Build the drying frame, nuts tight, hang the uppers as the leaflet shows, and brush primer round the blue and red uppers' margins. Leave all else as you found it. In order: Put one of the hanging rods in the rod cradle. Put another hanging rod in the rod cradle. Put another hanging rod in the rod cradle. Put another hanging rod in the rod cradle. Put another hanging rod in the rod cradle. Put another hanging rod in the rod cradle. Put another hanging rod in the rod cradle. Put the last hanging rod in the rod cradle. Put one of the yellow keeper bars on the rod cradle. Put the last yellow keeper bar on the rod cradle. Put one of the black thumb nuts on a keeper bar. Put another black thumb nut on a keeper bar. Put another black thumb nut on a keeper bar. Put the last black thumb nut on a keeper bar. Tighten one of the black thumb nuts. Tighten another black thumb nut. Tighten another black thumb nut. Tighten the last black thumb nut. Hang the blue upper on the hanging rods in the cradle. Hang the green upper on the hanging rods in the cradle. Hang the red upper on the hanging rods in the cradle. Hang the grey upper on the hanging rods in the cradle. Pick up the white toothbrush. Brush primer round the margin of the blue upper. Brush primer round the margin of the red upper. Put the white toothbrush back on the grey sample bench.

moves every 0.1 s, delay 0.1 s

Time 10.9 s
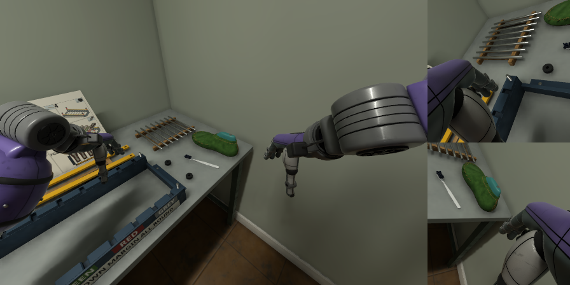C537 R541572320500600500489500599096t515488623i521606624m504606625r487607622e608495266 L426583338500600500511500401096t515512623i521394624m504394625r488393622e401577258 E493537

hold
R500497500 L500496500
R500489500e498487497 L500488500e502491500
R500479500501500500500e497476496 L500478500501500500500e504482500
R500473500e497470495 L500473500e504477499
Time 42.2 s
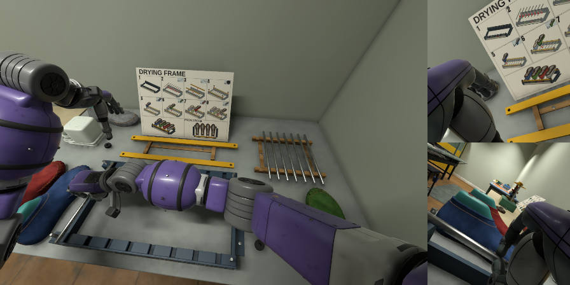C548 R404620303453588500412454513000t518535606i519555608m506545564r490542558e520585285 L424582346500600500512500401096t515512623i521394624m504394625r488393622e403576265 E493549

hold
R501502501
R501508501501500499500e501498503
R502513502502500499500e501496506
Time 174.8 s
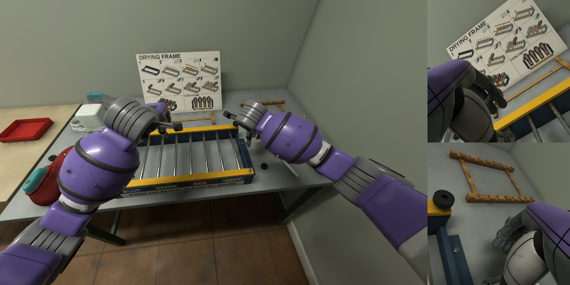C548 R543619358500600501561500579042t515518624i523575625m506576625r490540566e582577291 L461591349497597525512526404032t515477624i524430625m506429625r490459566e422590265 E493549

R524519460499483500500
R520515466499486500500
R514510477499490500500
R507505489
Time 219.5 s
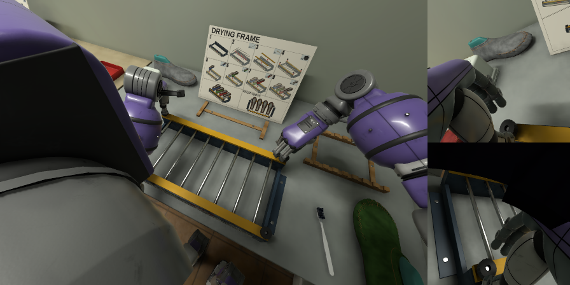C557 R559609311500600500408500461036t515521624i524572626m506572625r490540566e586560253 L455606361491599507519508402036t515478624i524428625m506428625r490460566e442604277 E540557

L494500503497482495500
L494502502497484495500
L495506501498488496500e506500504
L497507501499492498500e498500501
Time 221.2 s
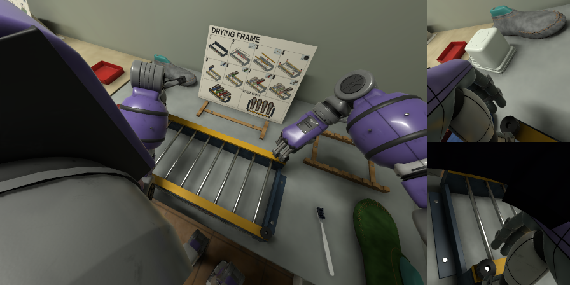C557 R559609311500600500408500461036t515521624i524572626m506572625r490540566e586560253 L453609362500600500548500412035t515478624i524428625m506428625r490460566e449604281 E540557

R500514500t500507499i499496499m500496499r500500499 L500514499500500499500t500493499i500504500m500504499r500500499e492500492
R500508500t500498501i500500501m500499501r500500501 L500508500t500502500i500501500m500500501r500500501e494500495
R500503500t500502500i500499500m500499500r501500500 L500503500500500500500
Rt500498501i501501501 L500500500t500503501m500499500
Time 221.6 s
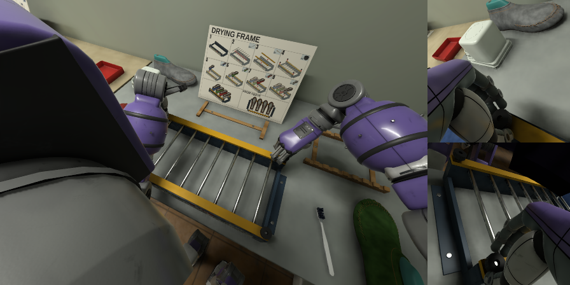C557 R559615311500600500408500461028t515526624i523569625m506569625r490540566e585562253 L453615362500600500548500412027t515473624i523431625m506431625r490460565e447605278 E540557

Rt500499500i500501500
Ri500497500m500498500 Lt500499500i500502500m500504499
Ri500494500m500496501 Lt500495500i500505500m500505500
Lt500494500
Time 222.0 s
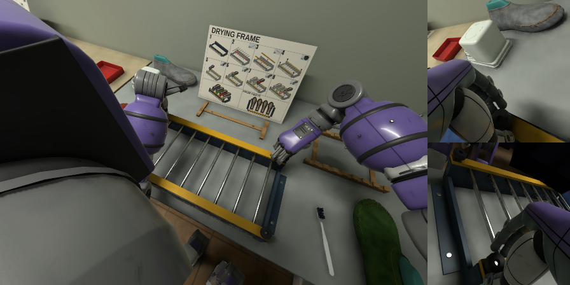C557 R559615311500600500408500461029t515524624i524568626m506569625r491540566e585562253 L453615362500600500548500412029t515476624i524431625m506432625r490460566e447605278 E540557

Ri500494500m500495500 Li500505500m500504500
Ri500494500m500494500 Lt500501500i500505500m500505500
Ri500494500m500494500 Lt500501500i500501500m500502500
Ri500499499m500495500 Lt500494498i500502499m500501499r500500499
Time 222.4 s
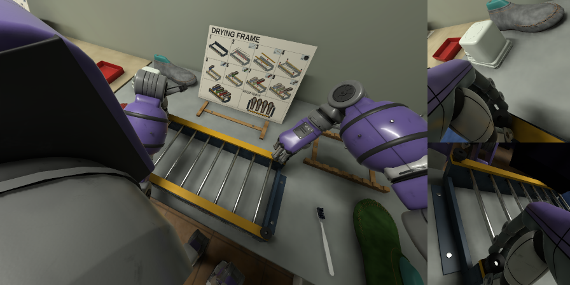C557 R559615311500600500408500461023t515524624i524562626m506563626r491540566e585562253 L453615362500600500548500412022t515473625i524436626m506436626r490460566e447605278 E540557

Rt500502500i499496499m500499499 Lt501488497i499503498m500502498r500500497
Rt501507499i499494498m500497498r500500499 Lt501485496i499506498m500505497
Rt501512498i499492498m499495497r500500497 Lt501487497r500500497
Rt501513497i499491497m499494497 Lt501488497r500500497
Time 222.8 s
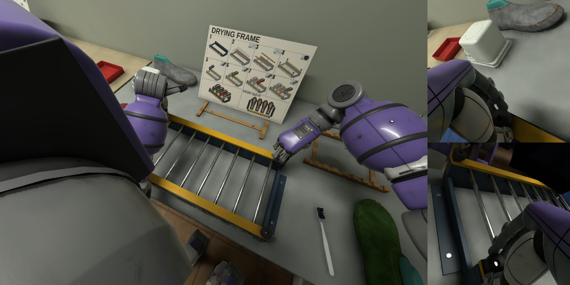C557 R559615311500600500408500461020t515525624i524561626m507561625r491540565e585562253 L453615362500600500548500412020t515471624i524436625m507436625r490460564e447605278 E540557

Rt501513497i498490497m499493497r500500497
R500500500500502500500t501508499i498492498m500495499r500500497 L500500501500502500500r500500497
R500500500500513500500 L500500501500512500500r500500497
R501500500500525500500t501510498m500495498r500500497e515506480 L500499501500525500500
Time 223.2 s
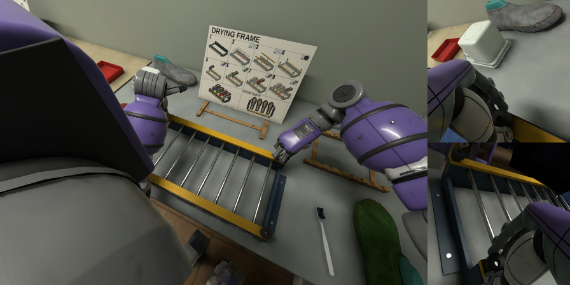C557 R559615311500600500407500464019t515526624i524560626m506561625r491540561e585562252 L453615362500600500545500411019t515471624i524436625m507437624r490460560e446605278 E540557

R501500501500535500500t501512497i498492497m500494497r500500497 L501499500500534500500m499505499r500499497
R501500501500541500500t502513497i498491497m500493497 L501500500500540500500
R501500500500543500500r499501498 L501500500500542500500
R501500500500543500500 L501500500500541499500r500499499
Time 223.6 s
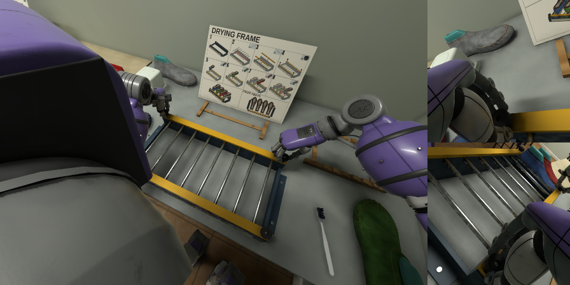C557 R559615312501600500401501516019t514526624i524560626m506561625r491540558e592566241 L453615362499600500495500400019t515471624i524436625m506437625r490459557e434602275 E540557

R501500500500542501500 L501500499500541499500
R501500499501542501500r500501499 L500500499500541499500
R501500499501543500500 L500500499500541499500r500499499e476481516
R501500499500544500500 L500500499500542499500
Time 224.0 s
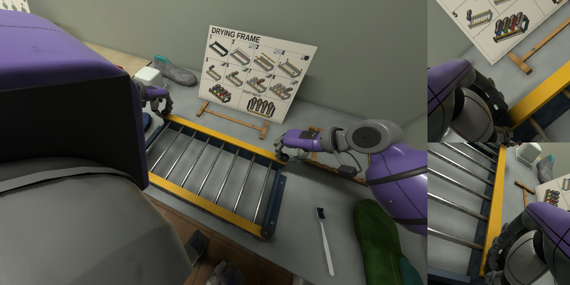C557 R559615312500600500429500571019t514527624i524560626m506561626r490542557e596571227 L453615362500600500438500421019t515471624i524436625m506437625r490458556e419593277 E540557

R500500499500543500500t504512497r500501499 L500499499500541500500
R500500498500543500500 L500499499500541500500e490481528
R500500498500542500500 L500500499500541499500
R499500498500543500500 L500500499500542499500
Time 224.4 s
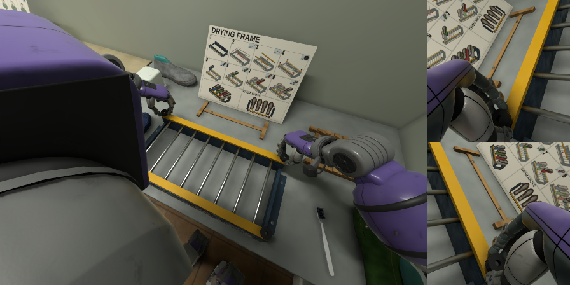C557 R559615312500600500485500599019t514527624i524561626m506562626r490543556e594576220 L453615362500600500404500471019t515471624i524436625m506437625r490457555e412585287 E540557

R499500498500543500500 L500499499500541500500
R499500498500543500500 L500499500500541500500
R499500498500544500500e472517521 L501499500500542500500e501472536
R498500498500540500500t503511497i498489496 L500499500500539500500t499489497i499506498e498465534
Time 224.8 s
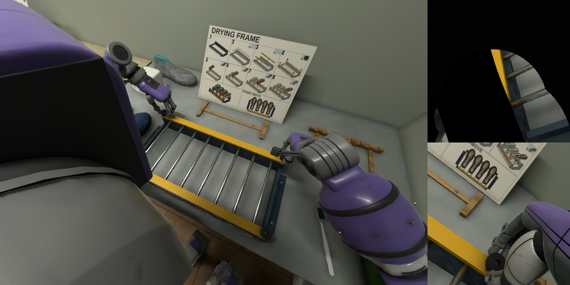C557 R560615312500600500546500589019t515527624i524561626m506562626r490543556e585585224 L453615362500600500405501532019t516471624i524436625m506437625r490457555e412576302 E540557

R498500498500525499500 L499499500500524500500
hold
R497499499499502500500
hold
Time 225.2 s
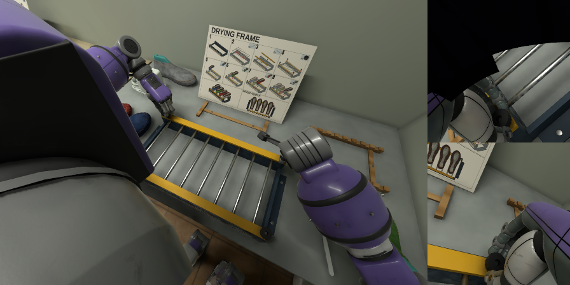C557 R560615311500600500570499571019t515527624i524561626m506561626r490543556e577588230 L452615362500600499418500558019t515470624i524436625m506436625r490457555e411567311 E540557

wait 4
L500499499
hold
hold
R498500499500499500500t501505499i499494499m500496499 Lt500494499i500503500m500503499
R498500499500495500500t501500500i500499500m500499500 L499499499500496500500t500499500i500499500m500501500e496498497
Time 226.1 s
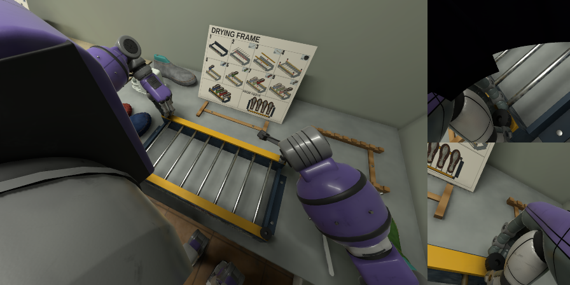C557 R560615311500600500570500571019t515527624i524561626m506561626r490543556e577588230 L452615362500600500418500557019t515471624i524436625m506437625r490457555e411567311 E540557

R497500499500477500500t500499500i500501500m500501500 L500499499500478500500t500501500m500499500
R498500499500458500500t500498500i500502500m500502500 L500500499500460500500t500501500i500498500m500498500
R498500498500449501500t500498500m500502500 L500500499500450500500t500501500
R499500499500446501500t500497500i500502500m500502500 L499500500500448500500
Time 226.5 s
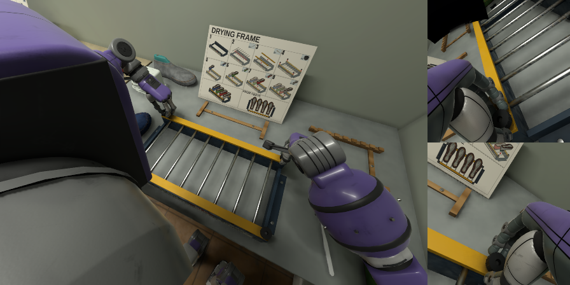C557 R559615311501600500545500589022t515526624i525563627m506564626r490543556e583586225 L453615362500600500405500531023t514473625i524435625m506435625r490457555e408569304 E540557

R499500500500447501500t500499500i499502499m500502499 L499500500500448500500
R499499500500447501500t500501500 L499500500500448500500e501523458
R500499500500447501500t500502500 L500500500500448500500
R501499500500447501500 L500500500500449500500
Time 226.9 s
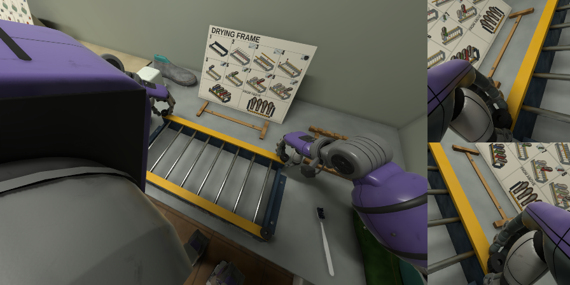C557 R559615311501600499469501595027t515524624i524565626m506567626r490543556e595575221 L452615362500600500410500456024t514473624i524434625m506434626r490457555e405579286 E540557

R501500501500447501500m500501500r500500501 L500501500500449500500e520526477
R500499501500446500500i500502500r500499503 L500501500500447500500
R499500501500447500500r500498506 L500500501500448500500i499501499
R500499501500447500500r500498506 L500500501500449500500
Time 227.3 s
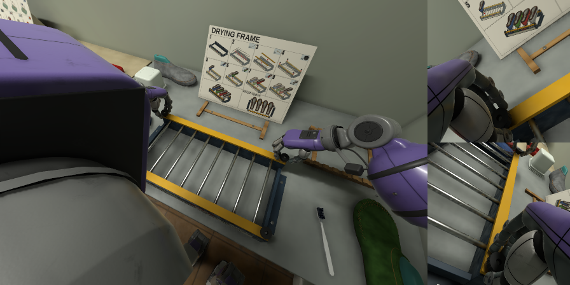C557 R559615311501600500411501545026t515525624i524566626m506567626r490543557e596568232 L452615362500600500466500406025t514473624i524433626m506434626r490457555e413589276 E540557

R500500500500447500500t500501500r500499505 L500500501500449501500
R499500500500451500500 L500500500500452501500
R499499500499469500500 L500500500500469501500
R500499500499488499500
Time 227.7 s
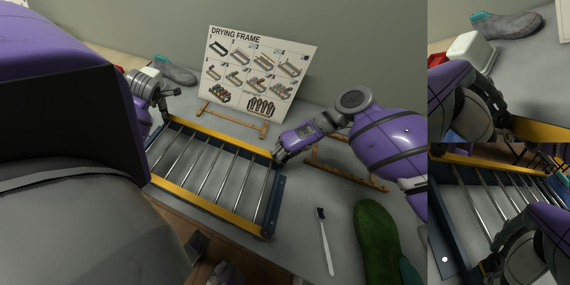C557 R559615311499600501404500471027t515525624i524568626m506568626r490541563e587562250 L452614362501600501539500408024t514473625i523434625m506434625r490457555e430599279 E540557

R500500499
hold
L500500500
Li501500501
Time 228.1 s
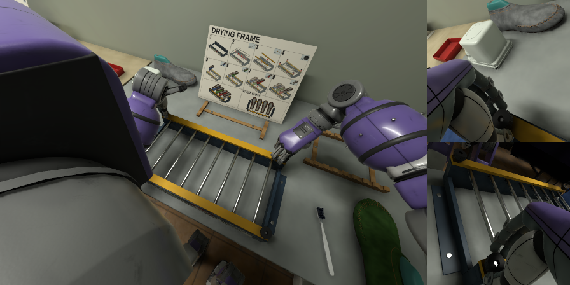C557 R559615311500600500408500461027t515525624i524568626m506568626r490541564e585561253 L452614362500600500548500412024t514473625i523434625m506434625r490457555e432600280 E540557

R500500500500501500500i500493500m500494500r500499503 Lt501494500i501502501m501505500r500503511
Rt500501500 Li500503501
R500500500500501500500i500493500m500494500r500500502 L500500500500501500500t501499500i500505500m501505500
R500500500500502500500i500493499m500494499 L500501500500502500500t501496499i499502499m500502499
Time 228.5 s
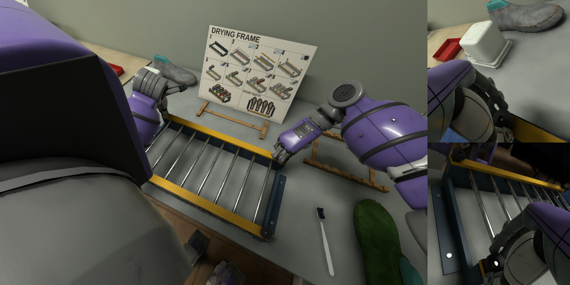C557 R559615311500600500407500462023t515525624i524563626m506564626r490540566e585561253 L452614362500600500548500412021t514472625i524435626m506436626r490460563e432600280 E540557

R500500500500508500500t500505499i500497499m500498499 L500501500500508500500t501491498i499504499m499504498r500499499
R500500500500518500500t501510498i499495498m500497498r500500498 L501500500500518500500t501485496i499505498m499505497r500500497
R501500500500528500500t502515496i498494497m500496497r500500497e517507476 L501500500500527500500t501484495i499506498m500506497
R500501500500536500500m500494498 L501500500500535499500i499507498r500500497
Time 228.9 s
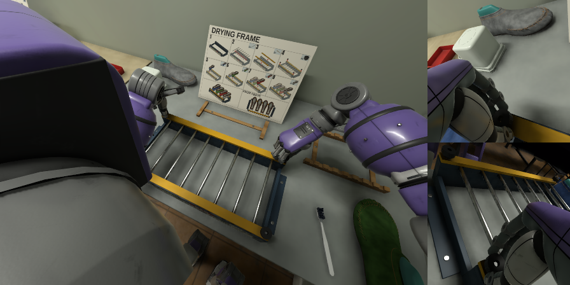C557 R559615311500600500403500475020t514526624i524561626m506562625r490540566e587562249 L452614362500600500535500406020t515471625i524436626m506437625r490460565e429599279 E540557

R500500500500541500500t503514497i499493498r500500497 L501500500500540499500t501486496r500500497
R500500500501542500500m499493498r500500497 L501500500500541500500m500507498
R500500500501543500500 L501500499500542500500t501486496r500500497
R500500499500542501500r500500497 L501500499500541499500e475477506
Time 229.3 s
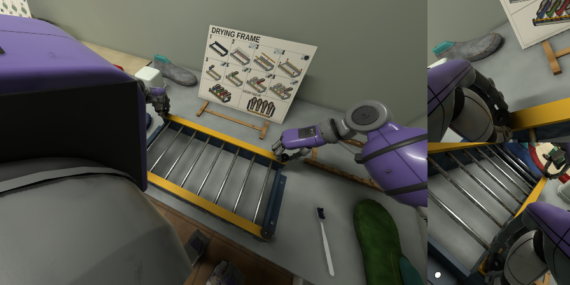C557 R559615311501600500405501532019t514527624i524561625m506562625r490540562e595567235 L453615362499600500480500402019t515471624i524436625m506437625r490460561e415591276 E540557

R500500499500542501500 L501500499500541499500r500499497
R500500499500541500500r500501497 L500500498500541499500
R500500499500542500500 L500500498499541500500e489481522
R500500499500543500500 L500500498499541500500r500499498
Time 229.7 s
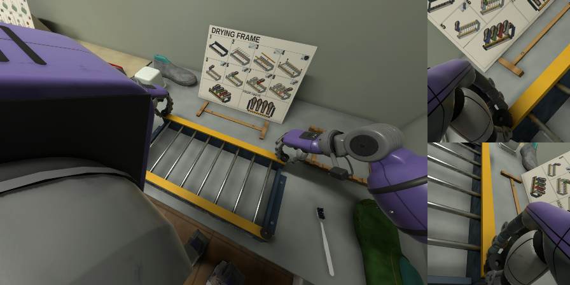C557 R559615311500600499441501581019t514528624i525561626m506562626r490541559e598570223 L452615362500600501427500432019t514470624i524436625m506437626r490459558e405580280 E540557

R500500499500542500500t504513497i498492498r500501498 L500500498499541500500
R499500499500542499500 L500500498500542500500
R499500499500543499500 L500500498500543500500r500499499
R499500499500544499500 L500500498499542500500
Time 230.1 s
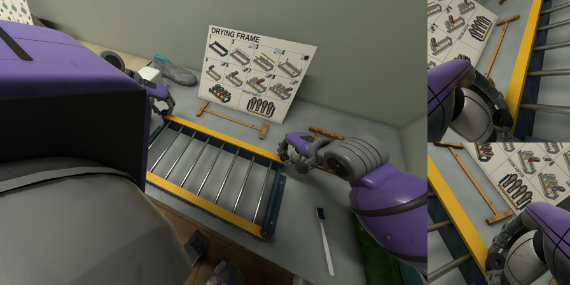C557 R559615311500600500499500600019t514528624i524561626m506562626r490542556e593577221 L452615362500600501401500485019t514470624i524436626m506437626r490458556e403573293 E540557

R499500499500542499500 L500500498499541500500
R499500499500543500500e471516523 L500500499500542500500
R499500499500533500500 L499499499500532501500
R498500499499517499500 L499499499499516501500
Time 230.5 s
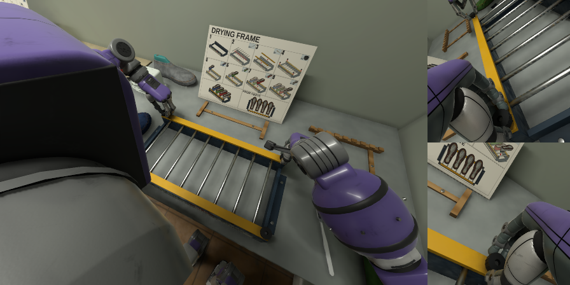C557 R559615311499600501559500581019t514528624i524561626m506562626r490542556e582586228 L453615362501600501411501546019t514471624i523436625m506437626r490457556e408565308 E540557

hold
hold
R498500499499499500500t503509498i498493498m500494498r500501500 Lt501489498i500505499m500506498
R498500499499495500500t501503499i499498499m500498499 L499500499500496500500t500496499i500502499m500502499
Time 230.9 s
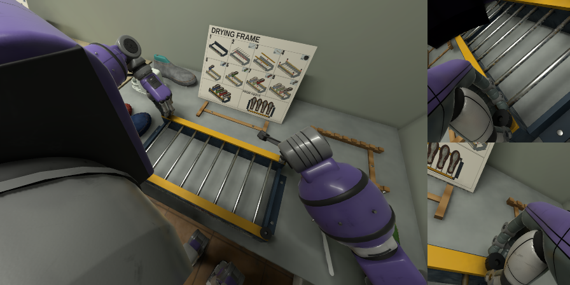C557 R559615311500600501571500571019t515528624i524562626m506562626r490542556e579587230 L452615362500600500418501558019t514471624i523436625m506437626r490457556e409563312 E540557

R498500499499477500500t500499500i500501500m500501500r500499500 L499500499500478500500t500501500i500499500m500499500
R498500499499458499500t500499500i500501500m500501500r500499500 L499500498500459501500t500501500i499499500m500499500e485518465
R499500499500449500500t500498500i500501500m500502500 L499500499500450501500t501502500i499498500m500498500
R499501499500448501500t500497500i500502500m500502500 L500500500500449500500t501502500i500497500m500498500
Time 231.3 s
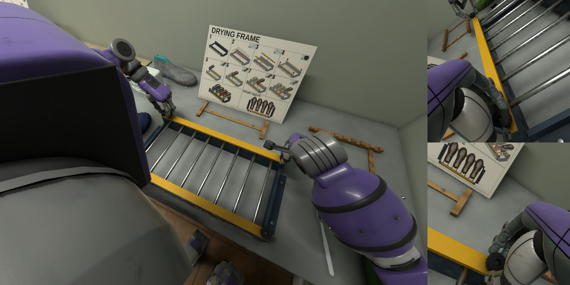C557 R559615311501600500544500590022t515527624i524564626m506564626r490542556e586584226 L453615362500600500405500530022t513472625i524435626m506435626r490457556e406567305 E540557

R500501500500446500500i500503499m500503499 L500500500500448500500
R500500500500447500500t500499500 L499500500500449500500i500499500
R501499500500447501500 L500500500500448500500
R501500501500448501500t500501500i500503500r500499504 L501500500500449500500e510524469
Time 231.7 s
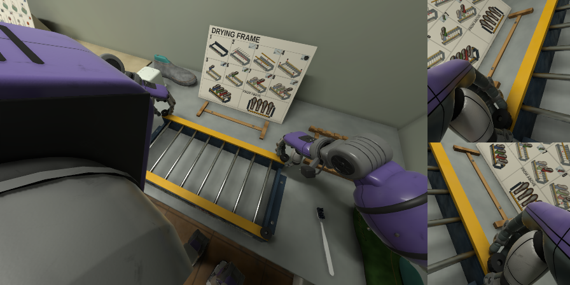C557 R559615311501600500468501595027t514524624i524566626m505567626r490542556e597573221 L452615362500600499410499456027t514474625i524432626m506433626r490457556e403575287 E540557

R501500501500447500500i500501500m501500500r500499505 L500500500501449500500
R500500501500446500500t500501500r500499508 L500501500500448500500r500500501
R500499501500447500500 L500500501500448500500e533530495
R500500500499448500500r500500504 L500500501500449500500
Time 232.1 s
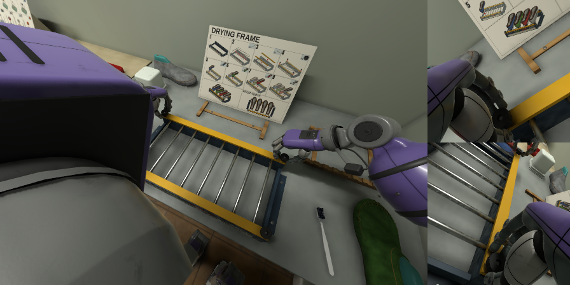C557 R559615311501600500411501545028t515525624i524568626m506568625r490541561e597566232 L452615362500600500466500406027t514474625i523432626m506433626r490457556e409586276 E540557

R500500500499447500500t500501500r500500502 L500500501500448500500m500499500r500501502
R500500500500451500500 L500501500500452501500t501500500m500500499r500501505
R499499500500469500500 L501500500500470501500r500501505
R499500500499488499500 L501500500499488501500r500501506
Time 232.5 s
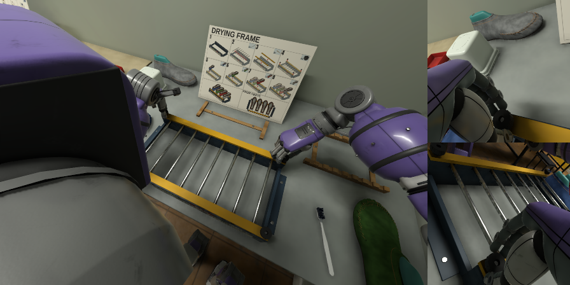C557 R559615311499600501404500472027t515526624i524568626m506568625r490540565e588561250 L452615362501600501539500408027t514474625i523432626m506432626r490458558e426597279 E540557

Rt500501500 Lr500501505
hold
R500500500500500500500t500502500
hold
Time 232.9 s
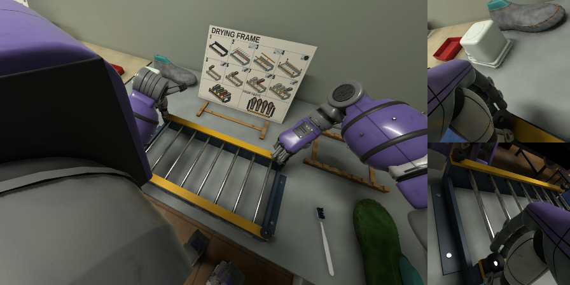C557 R559615311500600500408500462028t515525625i524568626m506568625r490540565e585560253 L453614362500600500548500412026t515474625i523432626m506433625r490459565e429598281 E540557

L499501500
L499502500
hold
Rt501502499
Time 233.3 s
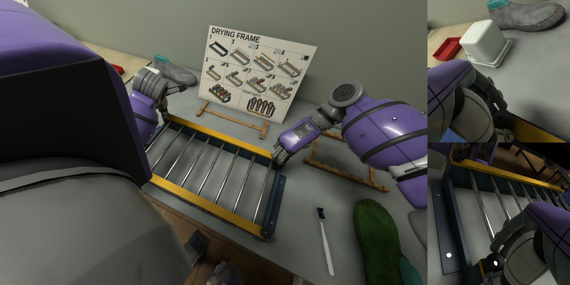C557 R559615311500600500408500462027t515525625i524568626m506568625r490540565e585560253 L452615362500600500548500412026t515474625i523432626m506433625r490459565e429598281 E540557

Rt501503499
hold
Rt500501500i500494500m500495500r500500501 L500500500500501500500t500494500i500505500m500505500
R500500500500501500500t499500500
Rt499500500i499494500m500495500 L500500500500501500500t500497500i500506500m500505500
R500500499500502500500t500501500i499494500m500495500 L500500500500502500500t500500499i500501500m500505500
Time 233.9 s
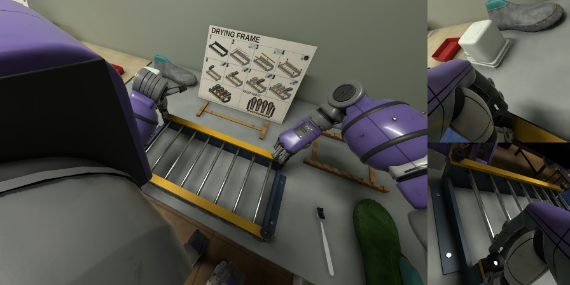C557 R559615312500600500407500462023t515525624i524563626m506564626r490540566e585560253 L452615362500600500547500412021t515472625i524435626m506436625r490459565e429598281 E540557

R500500500500508500500i499498500m500499500 L500500501500508500500t500493498i500503499m500502499
R500500500500518500500t501507499i500497499m500498499r500500499 L501500500500517500500t501487497i499505498m500503498r500500498
R501501500500528500500t501513497i499495498m500496498r500500497e518506476 L501500500500527500500t501485496i499506498m500503498r500500497
R501500500500536500500t502515496i499494497m499495497 L501500500500536500500t501488497i499505498
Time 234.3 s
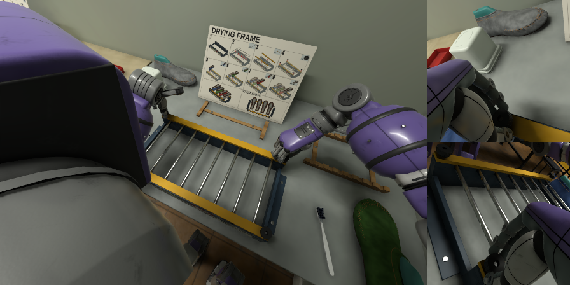C557 R559615311500600500402500480021t514526624i524562626m507562626r490540566e588561250 L453615362500600500531500405020t515471625i524436626m506437625r490459565e426597280 E540557

R500500500500541500500t502512497i499494498r500500497 L501499500500540499500r500500497
R500500500500542500500t503512497m499494497r500500497 L501499500500541499500r500500497
R500500500501543500500m500495498 L501500499501542499500t501488497i499506499m500505498
R500500500501542500500r500500497 L501500499500541499500t501486497i499507499m499506498r500500497
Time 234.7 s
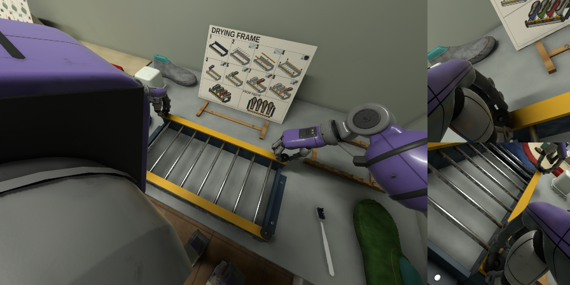C557 R559615311501600499408501539019t514528624i524562625m506562625r490541562e596565236 L453615362499600500472499404019t515471624i523436625m506437625r490459561e412588276 E540557

R500500499500543501500r500501497 L500499499500541499500t501486496i499508498
R500500499500542501500 L500500499500541500500r500499497
R499500499500542500500i499493498r500501497 L500500499500541500500e491481522
R499500499500542500500 L500500498500541499500r500499498
